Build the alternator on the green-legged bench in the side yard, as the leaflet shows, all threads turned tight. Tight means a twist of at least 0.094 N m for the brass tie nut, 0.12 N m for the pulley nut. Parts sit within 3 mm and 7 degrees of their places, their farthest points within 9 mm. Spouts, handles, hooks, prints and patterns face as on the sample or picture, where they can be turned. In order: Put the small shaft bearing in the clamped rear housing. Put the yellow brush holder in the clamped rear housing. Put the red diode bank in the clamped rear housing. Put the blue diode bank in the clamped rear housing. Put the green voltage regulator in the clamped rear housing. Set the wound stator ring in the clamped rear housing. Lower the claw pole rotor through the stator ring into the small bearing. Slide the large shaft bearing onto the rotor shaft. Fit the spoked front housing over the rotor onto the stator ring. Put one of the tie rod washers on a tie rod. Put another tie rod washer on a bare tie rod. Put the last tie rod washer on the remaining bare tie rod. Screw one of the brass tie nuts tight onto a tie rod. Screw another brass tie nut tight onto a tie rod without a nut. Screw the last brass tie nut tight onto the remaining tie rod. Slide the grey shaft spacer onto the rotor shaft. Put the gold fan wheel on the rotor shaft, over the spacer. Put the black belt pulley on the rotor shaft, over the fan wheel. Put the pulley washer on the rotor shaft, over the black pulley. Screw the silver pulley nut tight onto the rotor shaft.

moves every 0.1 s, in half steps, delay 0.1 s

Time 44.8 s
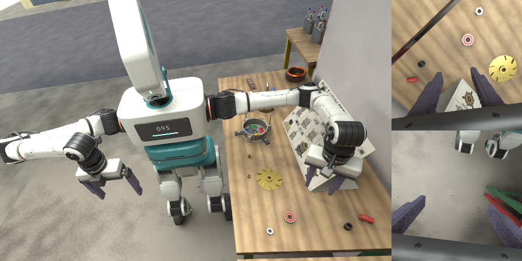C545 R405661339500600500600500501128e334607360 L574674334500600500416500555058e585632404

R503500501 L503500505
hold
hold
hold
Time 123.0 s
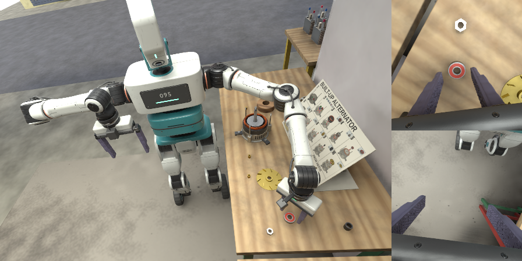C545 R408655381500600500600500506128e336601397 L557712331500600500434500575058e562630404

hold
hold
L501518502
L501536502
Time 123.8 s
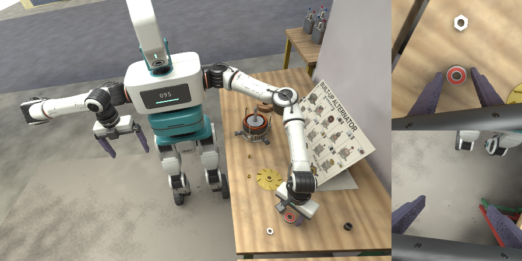C545 R408655381500600500600500506128e336601397 L557720331500600500434500575058e562633404

hold
L500500500501500502460
L500500500501500502460
L500500500500500500460
hold
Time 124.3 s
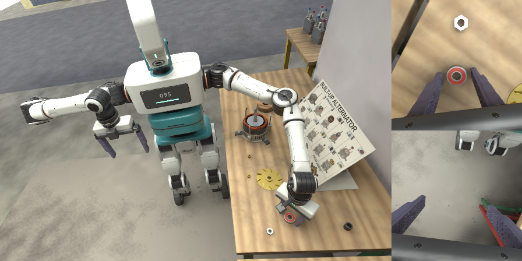C545 R408655381500600500600500506128e336601397 L557720331500600500434500576058e561633403

L500500500500500500460
L500500500500500500460
hold
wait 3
L495476503
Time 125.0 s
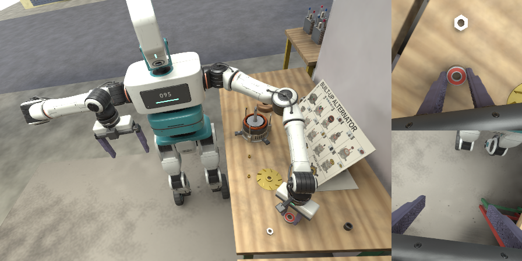C545 R408655381500600500600500506128e336601397 L557720331500600500434500576040e562633404

L486450512
L464436529
L443436548e528458534
L430440557
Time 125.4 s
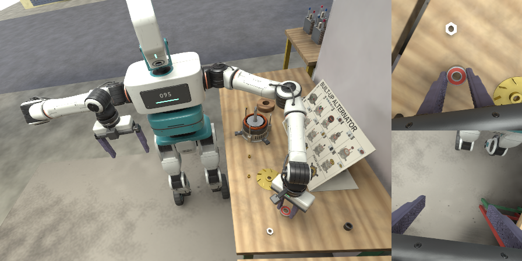C545 R408655381500600500600500506128e336601397 L551710335500600499435501576040e565629407

L425442560
L426444562
L424448563
L423448561
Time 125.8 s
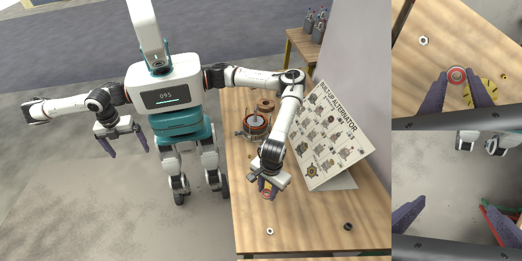C545 R408655381500600500600500506128e336602397 L535697349500600499434501576040e570622414

L423448561
L424448563
L421448562
L421448562
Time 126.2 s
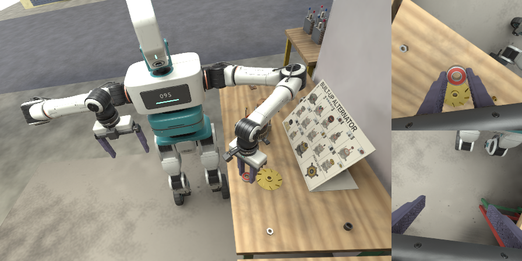C545 R408655381500600500600500506128e336602397 L518686362500600499434501576040e571617417

L423448561e483466485
L425448560e479460483
L428448558
L444456545
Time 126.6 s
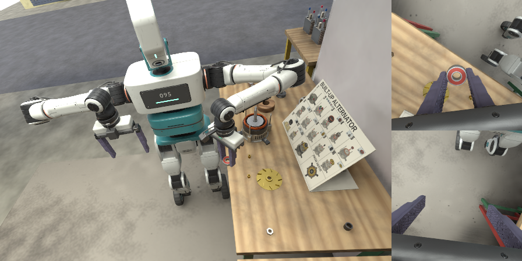C545 R408655381500600500600500506128e336601397 L504676374500600499434501576040e567610414

L462466530
L481480515
hold
hold
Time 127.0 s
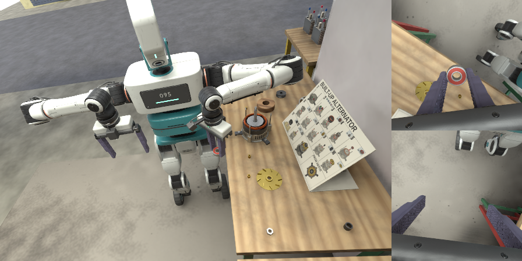C545 R408655381500600500600500506128e336601397 L495668381500600500434500576040e564605411

hold
B500500502
B500500509
B501500519
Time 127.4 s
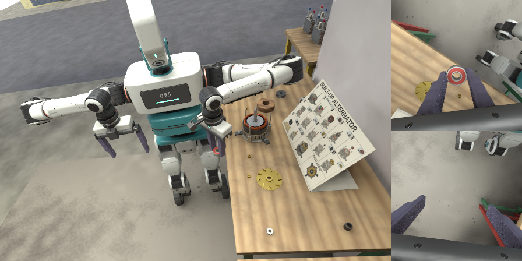C545 R408655381500600500600500506128e336601397 L495668381500600500434500575040e564605411

L500500500 B502500529
R502500499 B502500539
L501500502 B502500548
B503500555
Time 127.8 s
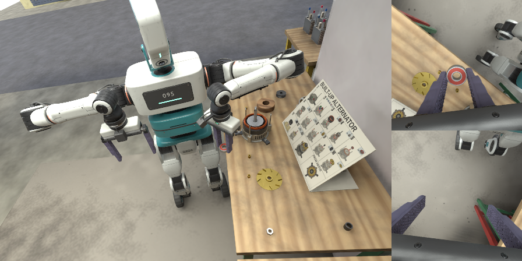C545 R416655377500600500599500515128e342601387 L502669385500600500428500570040e568605421

R503500501 B504500561
B504500567
B504501572
L501498502 B504501576
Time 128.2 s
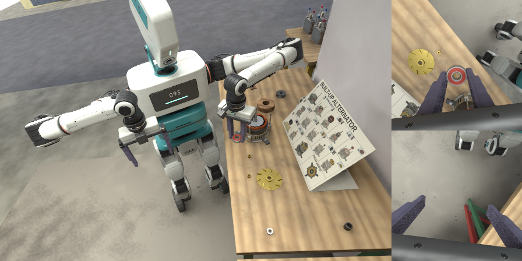C545 R436655371500600500594500535128e360601368 L518669398500600500415500553040e575605443

B504500578
B504500579
B504500578
B504500576
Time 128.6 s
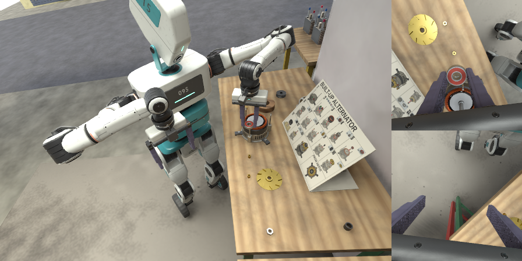C545 R460655370500600500582500557128e386601349 L533668416500600500405500531040e577605473

B504500573
B504501568
B504501563
B503500557
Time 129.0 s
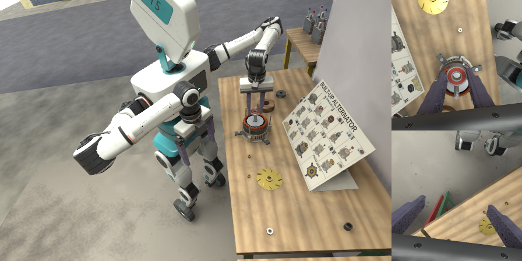C545 R481655374500600500568500573128e414601337 L542668434500600500400500509040e572605501

B502500549
R497500499 L499500498 B502500540
L499500498 B502500531
B501500522
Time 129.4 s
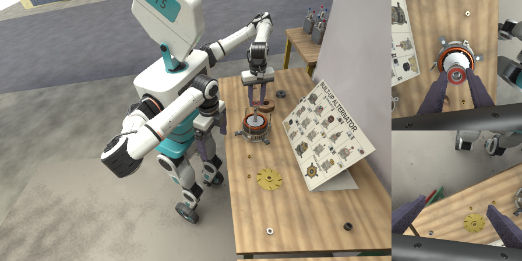C545 R493655379500600500557500582128e435601332 L546668448500600500400500495040e565605519

R499500498 B501500512
L499498498
hold
hold
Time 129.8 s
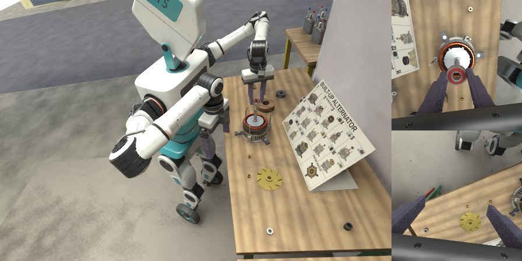C545 R496655380500600500554500584128e441601331 L547668450500600500400500492040e563605523

hold
L500516500
L500532500
L498534501
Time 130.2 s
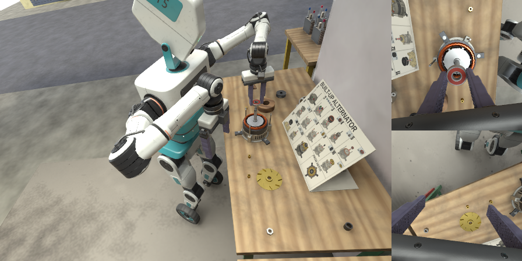C545 R496655380500600500554500584128e440601332 L547671450500600500400500492040e564606523

L498528501
L500528500
L502532499
L500540500
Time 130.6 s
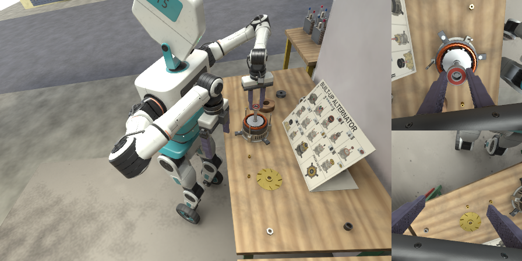C545 R496655380500600500554500584128e440601332 L546678450500600500400500492040e564609523

L500542500
L500542500
L500542500
L500544500
